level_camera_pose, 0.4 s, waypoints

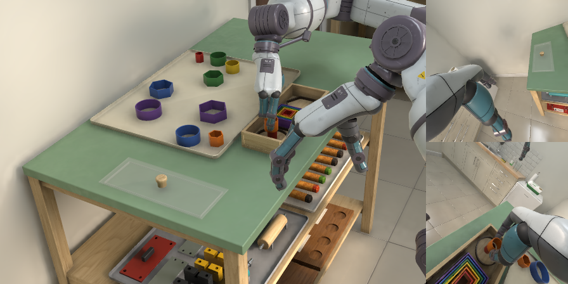R 103 768 1277, -1 100 0, -21 0 -98, 18, tips 22 30 153, 23 81 155, 9 56 78. L 147 586 799, 0 100 0, 99 0 13, 119, tips 22 14 152, 30 -130 154, 6 -130 154. Base. Camera 843, -3 54 84, 100 6 0
R526692569499600500479500402018t500500500i500500500m500500500 L537646450500600500599500513119t500500500i500500500m500500500 B500500500

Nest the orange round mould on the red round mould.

R526695569499600500479500402003t501510498i501490498 L537647450
